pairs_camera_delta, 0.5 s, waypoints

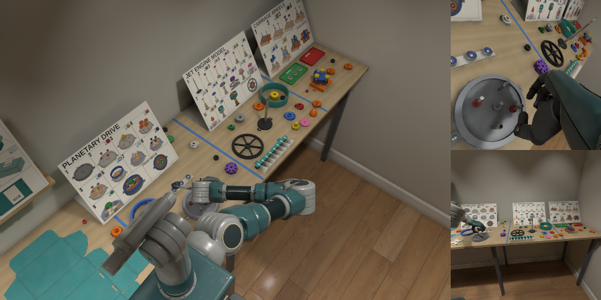R -64 181 1485, 1 63 78, 26 -75 61, 13, tips 18 27 106, 17 67 107, 6 44 72, -10 40 63, -22 39 57. Base. Camera 1351, 0 -61 -79

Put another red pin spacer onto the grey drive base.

position x=-164 y=+55 z=-67 rotation rx=-0.2 ry=-10.2 rz=-22.8 grip=+2 thumb thumb_x=-1 thumb_y=-2 thumb_z=+0 index index_x=+0 index_y=+1 index_z=+0 middle middle_x=+0 middle_y=+0 middle_z=+2 ring ring_x=+0 ring_y=+0 ring_z=+2 little little_x=+0 little_y=+0 little_z=+1 | base forward=+0 left=+0 turn_left=+0.0
